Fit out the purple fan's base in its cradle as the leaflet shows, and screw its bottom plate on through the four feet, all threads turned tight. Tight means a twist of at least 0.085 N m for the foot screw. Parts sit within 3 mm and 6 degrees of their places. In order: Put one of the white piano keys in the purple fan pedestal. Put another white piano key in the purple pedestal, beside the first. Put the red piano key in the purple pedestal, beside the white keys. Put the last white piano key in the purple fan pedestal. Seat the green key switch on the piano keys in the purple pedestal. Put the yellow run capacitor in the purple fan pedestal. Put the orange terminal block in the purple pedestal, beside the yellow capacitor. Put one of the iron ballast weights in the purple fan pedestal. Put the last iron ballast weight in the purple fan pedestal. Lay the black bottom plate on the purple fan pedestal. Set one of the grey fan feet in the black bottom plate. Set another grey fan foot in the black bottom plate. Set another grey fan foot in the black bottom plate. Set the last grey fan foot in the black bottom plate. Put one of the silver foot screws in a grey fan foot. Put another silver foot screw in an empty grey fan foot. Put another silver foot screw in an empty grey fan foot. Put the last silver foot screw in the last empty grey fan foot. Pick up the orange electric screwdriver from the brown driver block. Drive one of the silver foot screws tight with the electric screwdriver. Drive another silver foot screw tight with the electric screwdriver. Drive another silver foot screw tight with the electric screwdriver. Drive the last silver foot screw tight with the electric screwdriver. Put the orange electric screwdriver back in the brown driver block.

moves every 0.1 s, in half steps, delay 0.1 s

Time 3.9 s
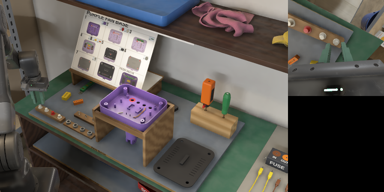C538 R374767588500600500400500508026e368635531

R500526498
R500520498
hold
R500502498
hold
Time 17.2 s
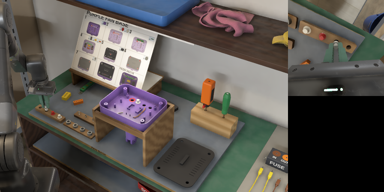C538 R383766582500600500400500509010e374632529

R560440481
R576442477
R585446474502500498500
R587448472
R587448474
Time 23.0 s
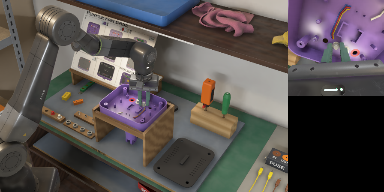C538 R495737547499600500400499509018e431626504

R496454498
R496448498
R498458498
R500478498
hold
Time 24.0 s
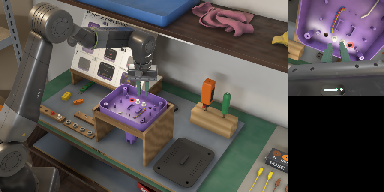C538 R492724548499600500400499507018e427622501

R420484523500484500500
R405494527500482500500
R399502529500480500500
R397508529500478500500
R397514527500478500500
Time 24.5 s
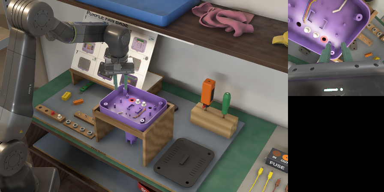C538 R469722555500600499400500491026e413616499

R397522527500478500500
R399528527500478500500
R401534525500478500500
R405540523502478500500
R407546524502476502500
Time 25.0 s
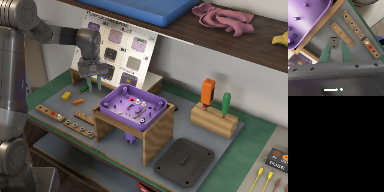C538 R442730563501600499405501470026e402614501

R407548524500478502500
R410552522500480500500
R410552522500480500500
R410552522500480502500
R410552522502480502500
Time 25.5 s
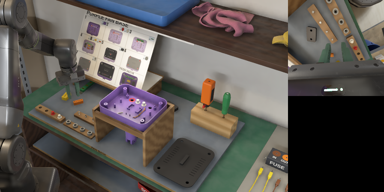C538 R417744569501600499413500451026e392617510

R412552520502480500500
R414552520500482500500
R422556519500484502500
R438556514502488502500
R463548507502492500500
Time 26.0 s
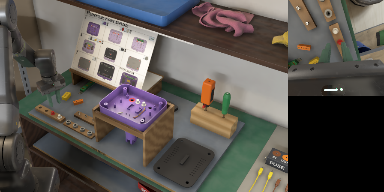C538 R394760575501600499422500437026e381625522

R484536503
R496520500
R500506498500500502500
hold
hold
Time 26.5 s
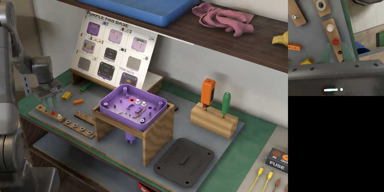C538 R391766576500600500424500435026e378630527

hold
hold
R502498498
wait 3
R500514500
R500526500
R500528498502502500500
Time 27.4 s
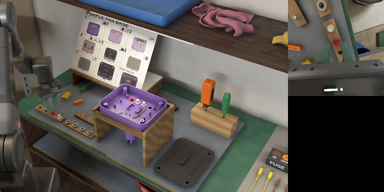C538 R391767576500600500424500435026e378631528

R500520498
R500510498500500500500
hold
hold
hold
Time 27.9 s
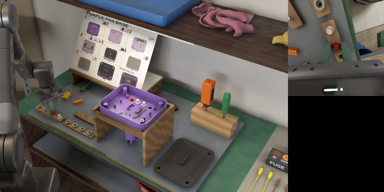C538 R391772576500600500423500436026e378634531

R500498498500500500474
hold
hold
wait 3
R500488498
R500470498
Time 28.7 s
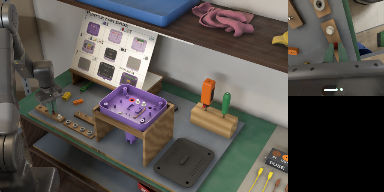C538 R391772576500600500423500436010e378633531

R506452497
R516444495
R537440491
R560438485
R576440481
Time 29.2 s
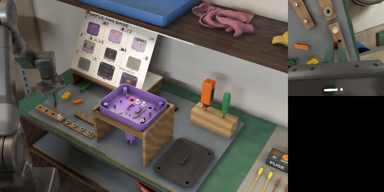C538 R397758575500600500423500436010e381626523

R584444480
R586446482
R586446480
R586446480
R586444480
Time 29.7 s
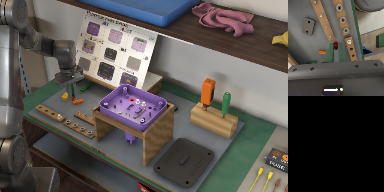C538 R420743570500600500423500436010e392619512

R584444480500500498500
R584446480
R584446480
R586446480
R588450478
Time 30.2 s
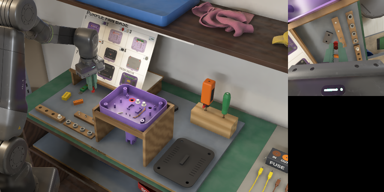C538 R443728565500600500423500436010e401615503

R589456476
R591464476
R595472477
R593482476
R585494476
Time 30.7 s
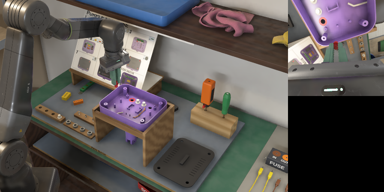C538 R469718559500600500423500436010e411616500

R566506480
R543518486
R521530494
R506544497
R500548498
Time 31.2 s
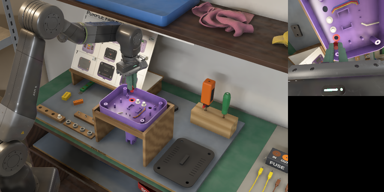C538 R483724555500600500423500436010e420620502

R498540498
R496524498
R496510498
hold
hold
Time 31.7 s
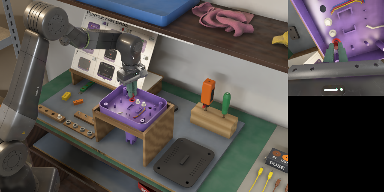C538 R483731555500600500423500436010e422623505

hold
hold
hold
R496498498
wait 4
R496500500
R496504500
R496508498
R498510498
R498510498
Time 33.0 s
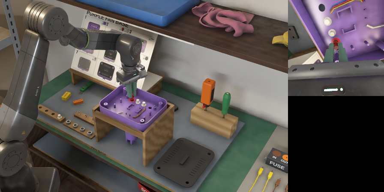C538 R482733555500600500423500436010e422623505

R498510498
R498510498
R498508498
R498508498
hold
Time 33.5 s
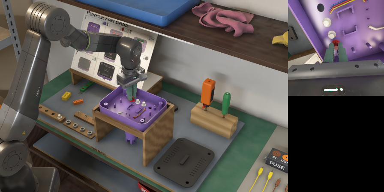C538 R482736555500600500423500436010e423624507

hold
hold
R498500498500500500516
hold
hold
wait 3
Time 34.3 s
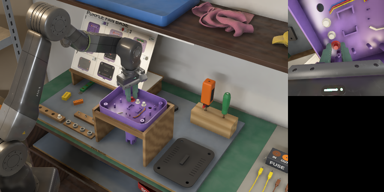C538 R482736555500600500423500436026e424624507

hold
R498482500
R498460500
R496446498
R496444498
R484456501
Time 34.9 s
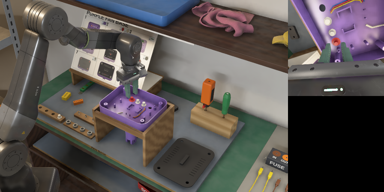C538 R482730555500600500423500436026e422622504

R463468507
R439482512
R416494516500498500500
R404508517
R400520517
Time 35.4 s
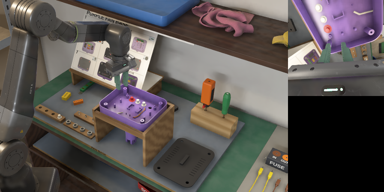C538 R470723558500600500424500435026e413617501

R402530517
R404538515
R406546514
R409550512
R409552512
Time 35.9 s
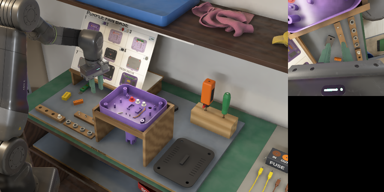C538 R444732563501600500424500435026e402615503

R411554512
R412556514
R413556512
R413556512
R413554512
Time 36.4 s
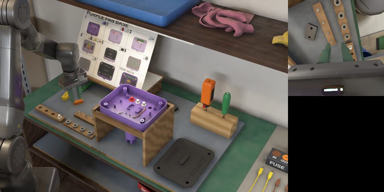C538 R419747567501600500424500435026e393619512

R421556509500500502500
R433556508
R455552504
R478542500
R494526499
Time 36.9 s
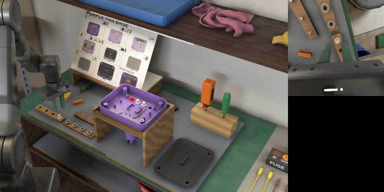C538 R400763570500600499424500435026e384626523

hold
R500500498
hold
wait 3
R502498498
hold
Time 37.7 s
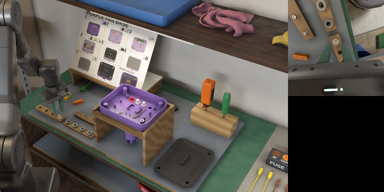C538 R399766570500600500424500435026e383628526

hold
R500502500
R500514500
R500524498502502500500
R500526498
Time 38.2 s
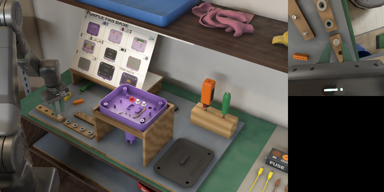C538 R400768570500600500424500435026e383629527

R500520498
R500510500
hold
hold
R498498498500500500474
hold
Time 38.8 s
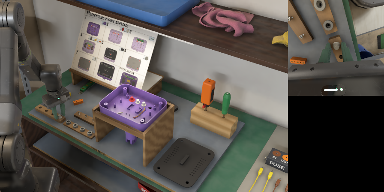C538 R400772570500600500423500436026e383632530

hold
hold
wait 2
R500496498
R500478498
R502458498
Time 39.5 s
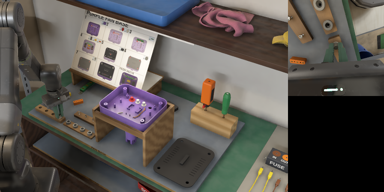C538 R399772570500600500423500436010e383631529

R512440495
R527430492
R547428486
R566430482
R576434479
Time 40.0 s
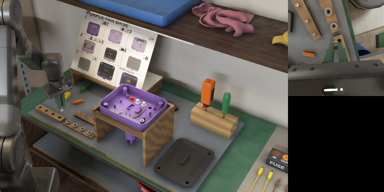C538 R405756569500600501423500436010e387622518

R580436479
R580436479498500498500
R578436479
R578436477
R580436477500500498500
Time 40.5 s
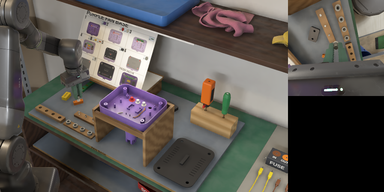C538 R427739564500600500423500436010e396615505

R580440477
R583444475
R587452476
R591460474
R595470473
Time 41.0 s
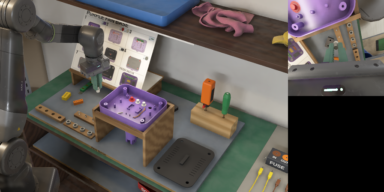C538 R450723557500600500423500436010e403612496

R595478471
R595486471
R597490471
R597496469
R595498469500498500500
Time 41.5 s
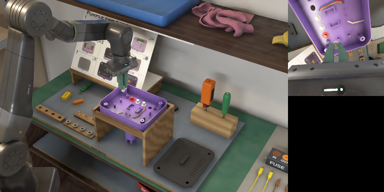C538 R477718550500600500423500436010e415615496

R587502472
R577508475
R554516483
R531524489
R512538495
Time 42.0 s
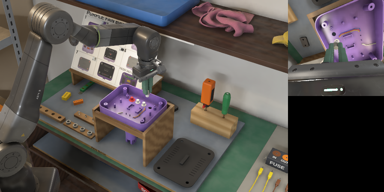C538 R499720543499600500424499435010e428622498

R502548496
R498544498
R498532498502500500500
R498518500
hold
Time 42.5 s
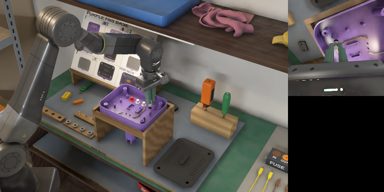C538 R501731542500600500424500435010e432625501

hold
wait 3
R496498498
hold
R496496498
hold
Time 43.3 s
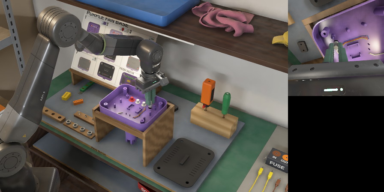C538 R501732542500600501424500435010e432625501

hold
hold
R498500500
R498504500
R496506500
R496508498
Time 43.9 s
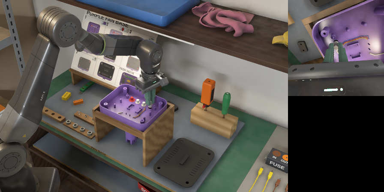C538 R501732543500600501424500435010e432625501

R498508498
R498510498
R498512498
R498510500
R498508500
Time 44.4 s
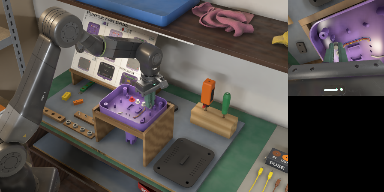C538 R501735543500600501424500435010e433626502

R498508498
hold
hold
R498502498498500500522
hold
hold
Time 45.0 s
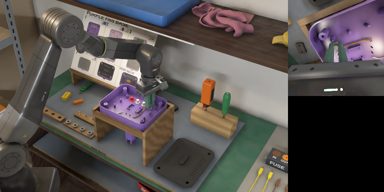C538 R501736543500600500424500435010e434627502

hold
hold
hold
R496488498
R498464500
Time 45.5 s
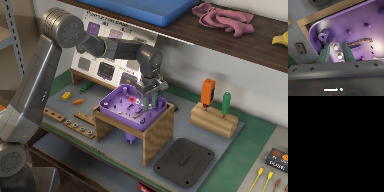C538 R501737543500600500424500435032e434627503

R498446500
R498444500
R497452506502498498500
R494464524506490497500
R488476541509482495500
